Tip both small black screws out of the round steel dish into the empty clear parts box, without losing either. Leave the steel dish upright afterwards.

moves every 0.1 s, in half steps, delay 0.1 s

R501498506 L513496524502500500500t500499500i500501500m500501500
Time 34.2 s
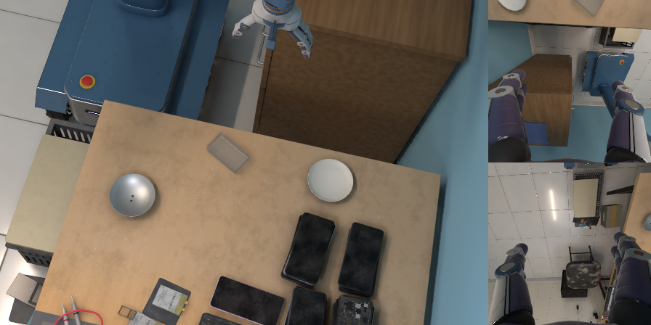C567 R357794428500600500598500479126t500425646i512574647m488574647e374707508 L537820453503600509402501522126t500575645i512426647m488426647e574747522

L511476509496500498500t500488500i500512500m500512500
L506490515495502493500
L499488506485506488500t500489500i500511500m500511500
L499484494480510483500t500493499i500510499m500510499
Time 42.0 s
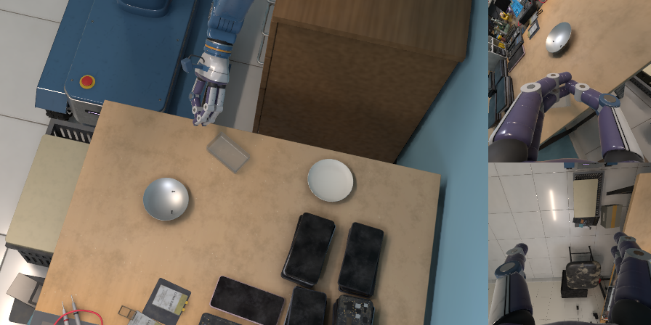C567 R357793428500600500598500479126t500425646i512574647m488574647e374707508 L501867430477562425446555563000t500505642i512494647m488494646e526750472

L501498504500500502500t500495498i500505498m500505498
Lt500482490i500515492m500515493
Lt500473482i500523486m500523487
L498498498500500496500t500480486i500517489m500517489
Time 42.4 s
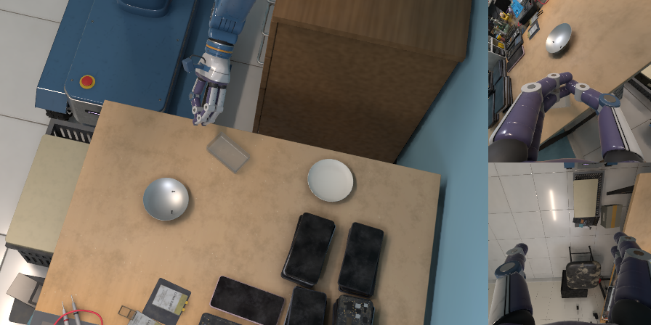C567 R357793428500600500598500479126t500425646i512574647m488574647e374707508 L500867430476562425445555563000t500499640i512498644m488498645e526750472

L491500489501500490500t500498497i500502497m500502497
L479500475502502482500t500516504i500487503m500487503
L468498464503502474500t500521505i500483504m500483504
L461498457506502470500
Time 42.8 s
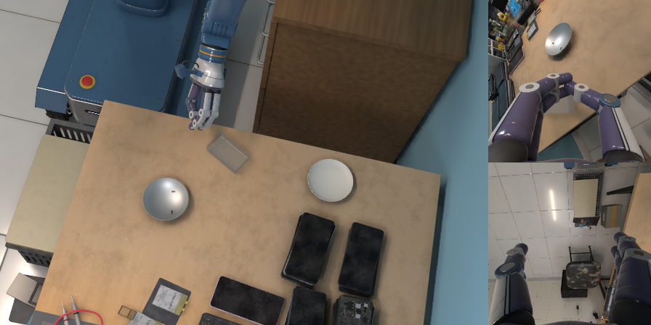C567 R357793428500600500598500479126t500425646i512574647m488574647e374707508 L497867425483566427453560565001t500508642i512490645m488491646e515748469

L456498450506502467500t500511503i500492502m500491502
L454498448506502465500t500503501
L454498448505502462500t500500501m500499500
L456500450504500464500m500501500
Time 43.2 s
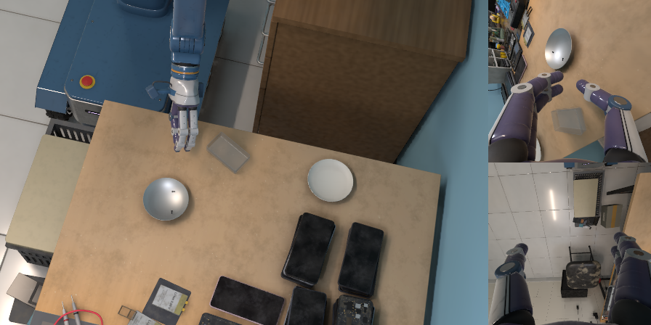C567 R357793428500600500598500479126t500425646i512574647m488574647e374707508 L488867413499571429470567568019t500519644i512483647m488482647e493745468

L459500455506500468500i500501500
L468498464505500474500
L477498475502500480500
L487498488501500488500t500499500i500501499m500501499
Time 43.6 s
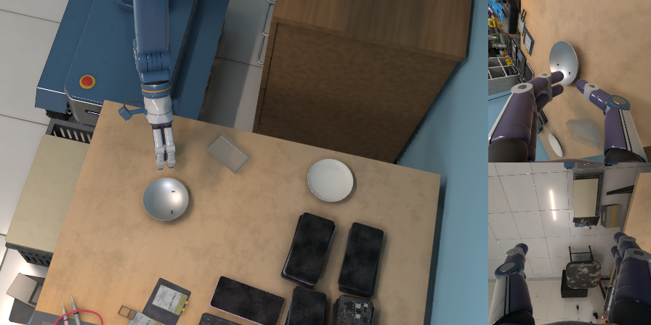C567 R357793428500600500598500479126t500425646i512574647m488574647e374707508 L480868404512572432483569570018t500518645i512483647m488483647e479746469

hold
L503498504500500498500t500499501
hold
hold
L506506503
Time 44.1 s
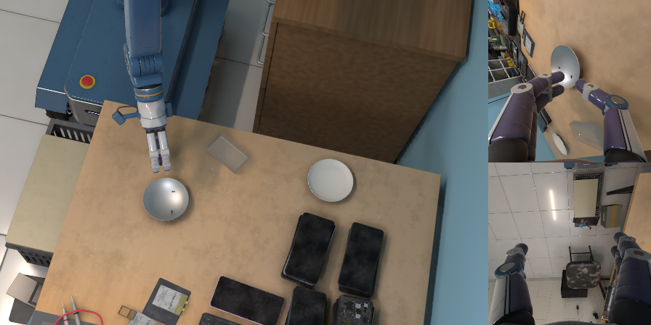C567 R357793428500600500598500479126t500425646i512574647m488574647e374707508 L479868404514572432485569571016t500517646i512484646m488484646e477747470

L506518501
L506530499
L505538493
L507538491
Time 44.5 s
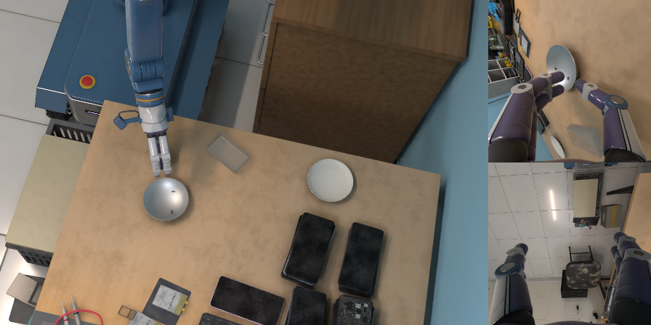C567 R357793428500600500598500479126t500425646i512574647m488574647e374707508 L480874402514572432485569571016t500517646i512484646m488484646e478753469

L507528491
L507516493
L506506497
L506502501
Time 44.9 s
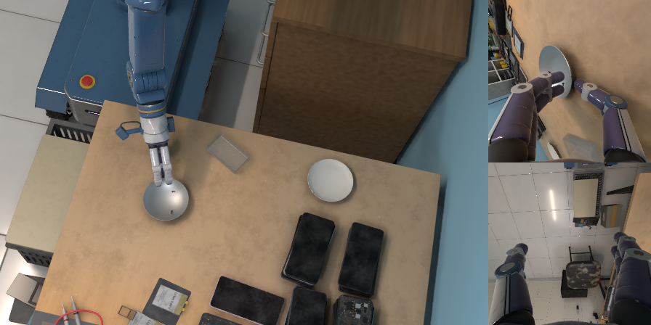C567 R357793428500600500598500479126t500425646i512574647m488574647e374707508 L481878400514572432485569571014t500515645i512484646m488484646e479758469

hold
Lt500503500
Lt500504501
Lt500502501i500501500m500501500
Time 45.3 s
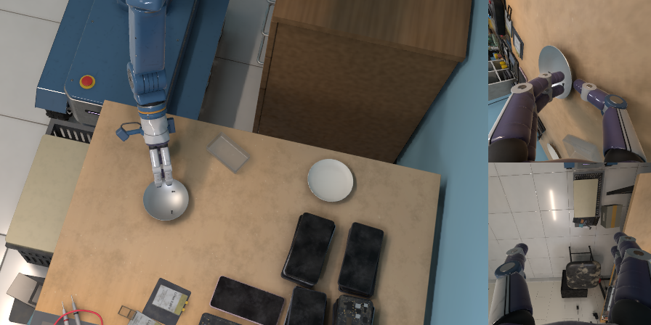C567 R357793428500600500598500479126t500425646i512574647m488574647e374707508 L481879399514572432485569571013t500515644i512484646m488484646e480759469

Lt500498501i500504500m500504500
L503502504
L504506502t500497501i500504500m500504500
L505506505t500497501i500504500m500505500
Lt500497501i500504500
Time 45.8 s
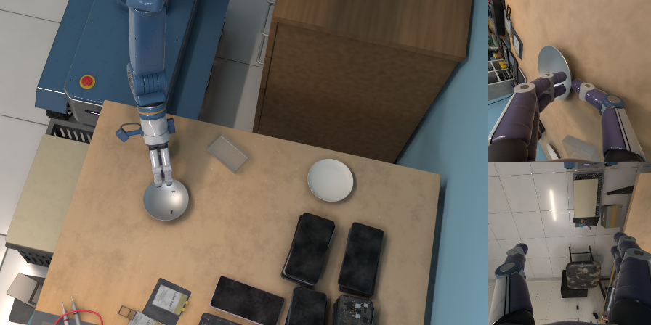C567 R357793428500600500598500479126t500425646i512574647m488574647e374707508 L480880399514572432485569571005t500510644i512488646m488488646e480760469

Lt500497501i500504500m500502500
Lt500501501i500501500
Lt500489494i500510495m500512495
L505498505498500498500t500477485i500520489m500522489
L503492504494500497500t500470478i500526485m500528484
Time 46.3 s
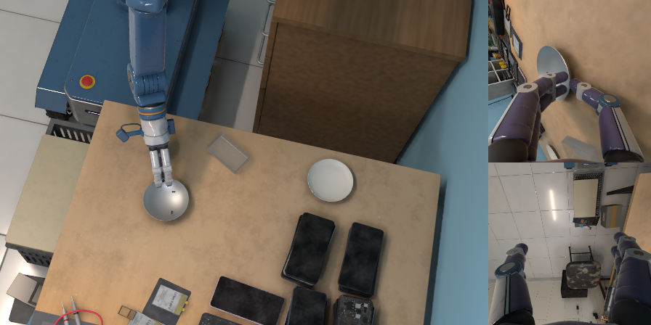C567 R357793428500600500598500479126t500425646i512574647m488574647e374707508 L481880399514572432485569570000t500507645i512491646m488490647e480760469

L501484506488500499500t500471479m500526485
L501476506482500498500t500472480m500526485
L503476506482500496500
L501480504486500496500t500473481
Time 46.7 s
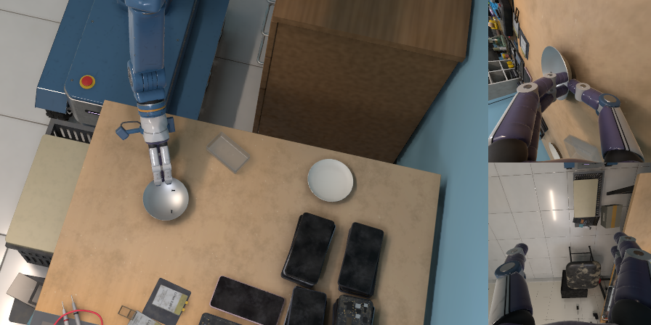C567 R357793428500600500598500479126t500425646i512574647m488574647e374707508 L481877399514566426486576564000t500505643i512491646m488491646e478760469

L501486504490498497500
hold
L503496504498500500500
L503498504
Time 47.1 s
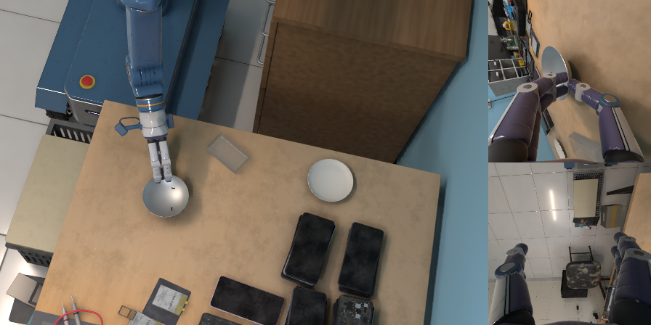C567 R357793428500600500598500479126t500425646i512574647m488574647e374707508 L480875399516561423487579560000t500505643i512491646m488491646e478760469

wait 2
L501496504
hold
L503494506
hold
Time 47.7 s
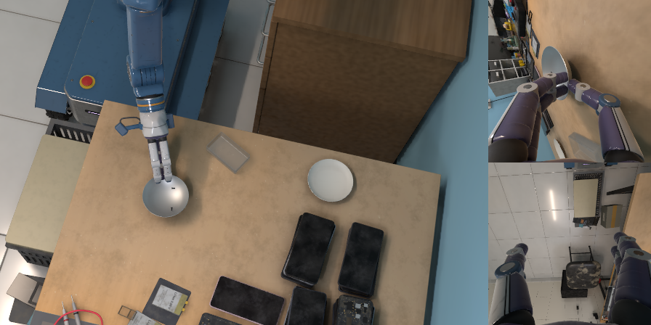C567 R357793428500600500598500479126t500425646i512574647m488574647e374707508 L481875399516561422487579560000t500505643i512491646m488491646e478759469

hold
hold
L501494504
L501488504
L503482506
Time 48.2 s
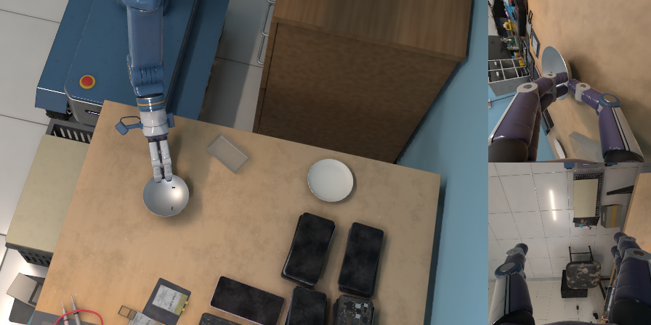C567 R357793428500600500598500479126t500425646i512574647m488574647e374707508 L481874399515561422487579560000t500505643i512491646m488491646e478759469

L505480511
L511484522
L522490537
L533494555
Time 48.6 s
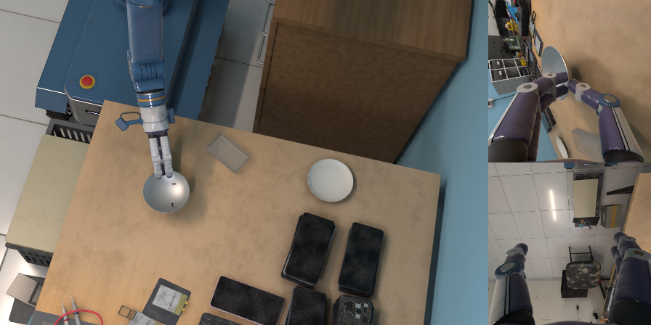C567 R357793428500600500598500479126t500425646i512574647m488574647e374707508 L482871402515561422487579560000t500505643i512491646m488491646e478755469

L542498570
L548500583
L552502587
L548502581499500506500
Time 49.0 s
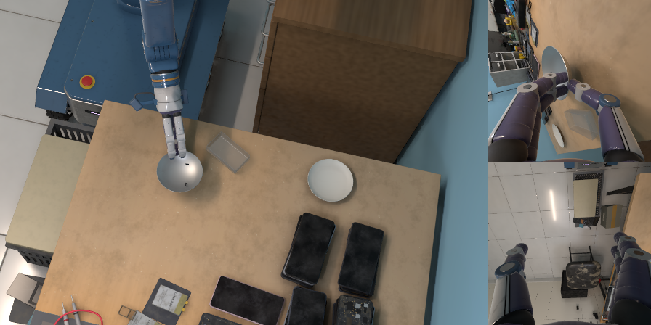C567 R357793428500600500598500479126t500425646i512574647m488574647e374707508 L490871416515561422487579560000t500505643i512491646m488491646e484753468

L544500570500500514500
L534496553501500522500
L526492535502500529500
L518488518502500534500
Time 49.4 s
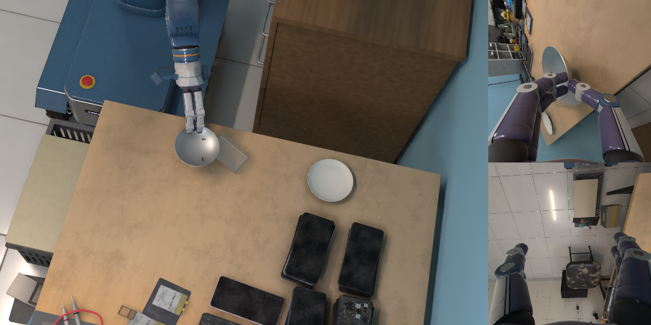C567 R357793428500600500598500479126t500425646i512574647m488574647e374707508 L498871429508563423478576560000t500505643i512491646m488491646e498753467

L511486507503500537500t500473482m500527485
L509486505503502539500
L510488503501502538500
L514490504501502536500
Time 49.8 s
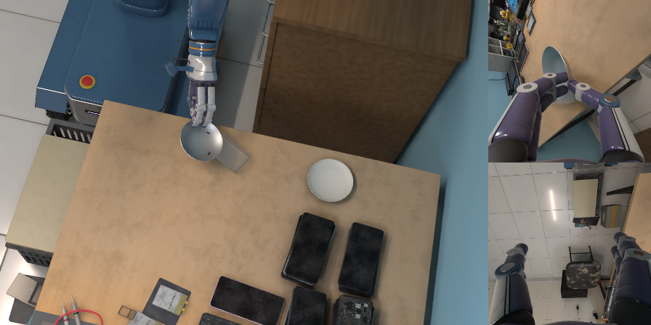C567 R357793428500600500598500479126t500425646i512574647m488574647e374707508 L500868430490564424458567562000t500505643i512491646m488491646e516750469

L512492501502502531500
L510492503501500522500
L506494503502500514500
L504496502
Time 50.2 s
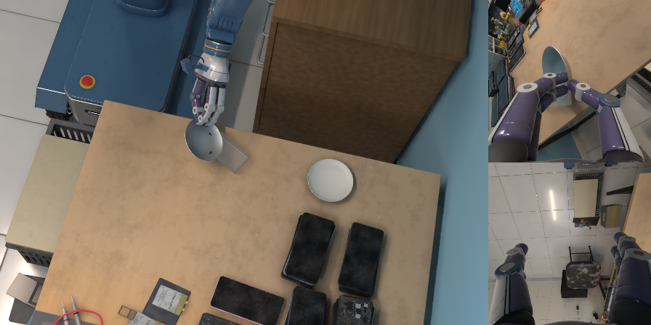C567 R357793428500600500598500479126t500425646i512574647m488574647e374707508 L501867430478562425446556563000t500505643i512491646m488491646e526750472

L504498502500502502500
L503498504
hold
hold
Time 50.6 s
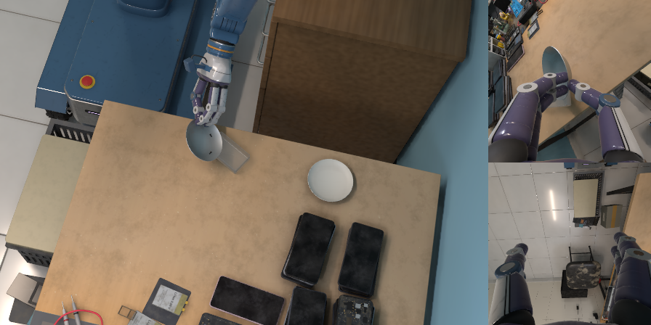C567 R357793428500600500598500479126t500425646i512574647m488574647e374707508 L501867430476562425446555563000t500505643i512491646m488491646e527750472

hold
L503496504500500504500
L505496505501500510500
L512494503501500520500
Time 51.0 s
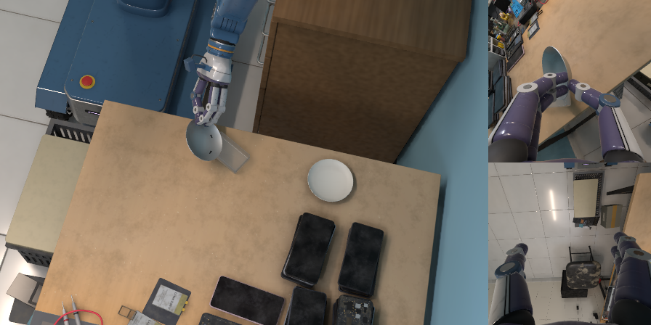C567 R357793428500600500598500479126t500425646i512574647m488574647e374707508 L501867430475562425444554563000t500505643i512491646m488491646e529750473

L516492502502500529500
L520492504502500532500
L522490505502502534500
L522490505501502536500
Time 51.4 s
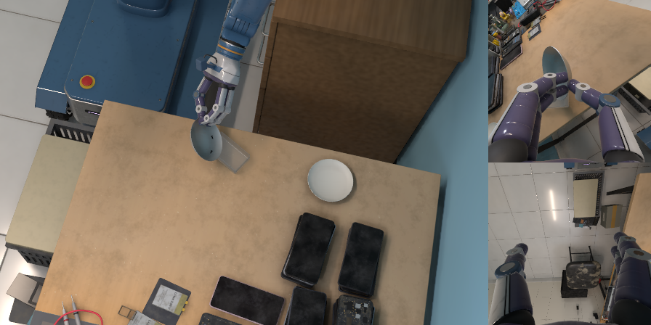C567 R357793428500600500598500479126t500425646i512574647m488574647e374707508 L504866430463556426434540564000t500505643i512491646m488491646e539752478

L520492504503500537500
L522492503503500537500
L522492503501502536500
L522492503502502534500
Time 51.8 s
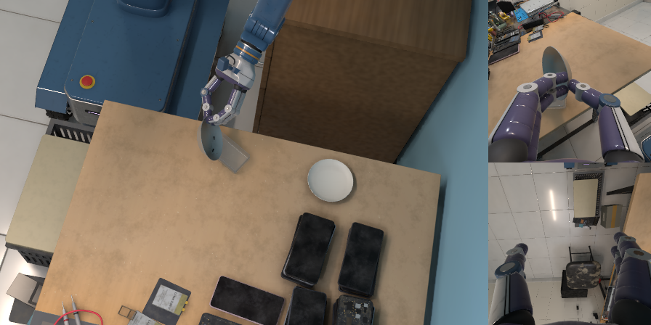C567 R357793428500600500598500479126t500425646i512574647m488574647e374707508 L507864430449546427427521565000t500505643i512491646m488491646e544757481

L522492503503500537500
L522492503503500537500
L522494503501500536500
L522496503502500534500t500474483i500526486m500528484
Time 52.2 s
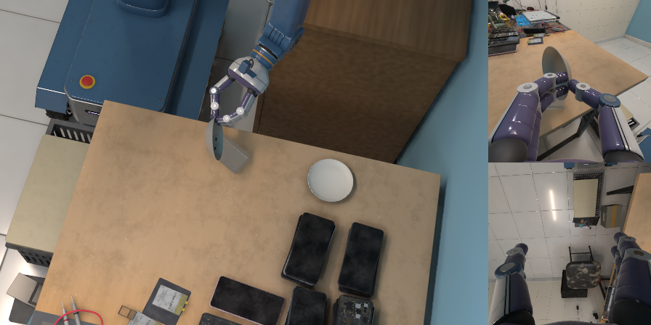C567 R357793428500600500598500479126t500425646i512574647m488574647e374707508 L511863430438532429425499566000t500505643i512491646m488491646e544764482

L522498503502500534500
L520498502502500532500
L518498502500500528500
L514498502501500522500
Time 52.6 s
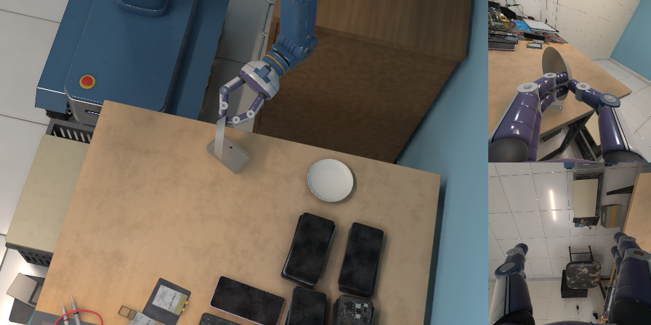C567 R357793428500600500598500479126t500425646i512574647m488574647e374707508 L515862430431517429427480566000t500505643i512491646m488491646e541774481

L510500503502500516500
L508500503500500512500
L505498505499500508500
hold
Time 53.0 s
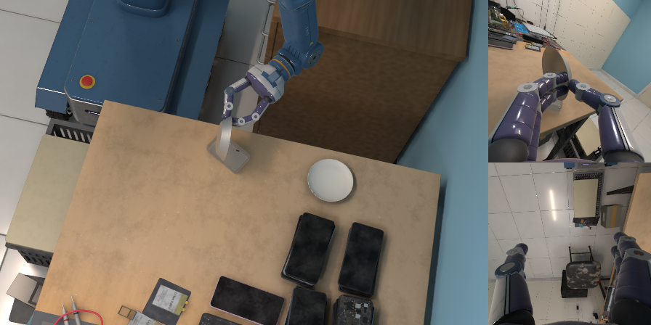C567 R357793428500600500598500479126t500425646i512574647m488574647e374707508 L517863430429510430431471566000t500505643i512491646m488491646e539779482

hold
hold
hold
hold
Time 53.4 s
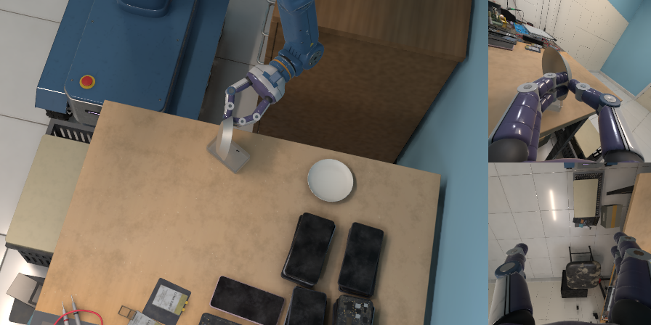C567 R357793428500600500598500479126t500425646i512574647m488574647e374707508 L517863430429509430431470566000t500505643i512491646m488491646e539779482

hold
hold
hold
L498496504500500496500
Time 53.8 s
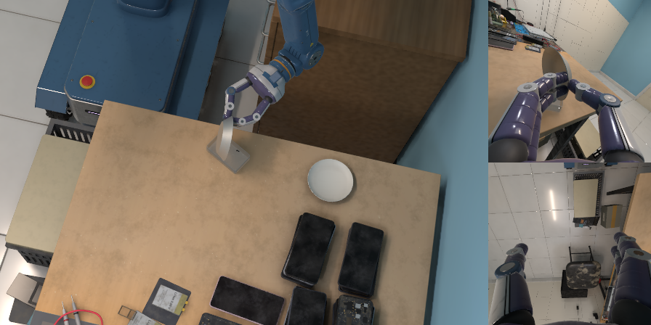C567 R357793428500600500598500479126t500425646i512574647m488574647e374707508 L517863430429509430431470566000t500505643i512491646m488491646e539779482

L496496503499500490500
L492494503498500482500
L487494504497498473500
L481494504498498468500
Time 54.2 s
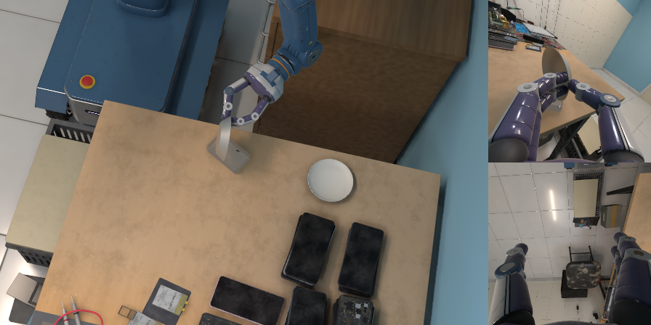C567 R357793428500600500598500479126t500425646i512574647m488574647e374707508 L516862429431515429428477566000t500505643i512491646m488491646e541773481

L478494501497500463500
L468494496497502461500
L463496493499500462500
L453498486499500460500
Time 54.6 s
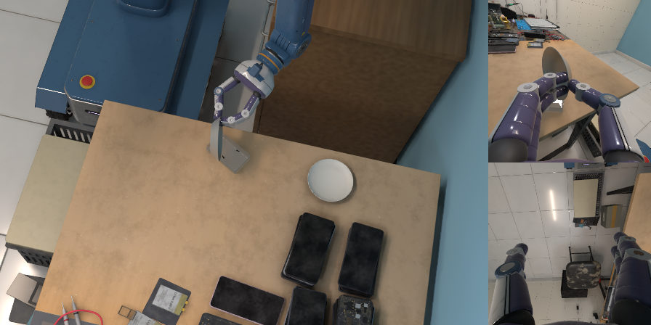C567 R357793428500600500598500479126t500425646i512574647m488574647e374707508 L510862429437531428424498566000t500505643i512491646m488491646e543762480

L450498482497500461500
L446500479497500461500
L444500477497500461500
L446500477499500462500
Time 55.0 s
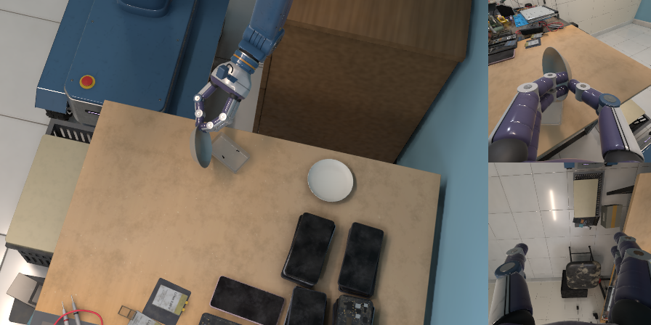C567 R357793428500600500598500479126t500425646i512574647m488574647e374707508 L499863424449546427427521565000t500505643i512491646m488491646e533754474

L446500477497500461500
L448502479497500463500
L448502479497498463500t500474484i500527485
L448502477497498461500
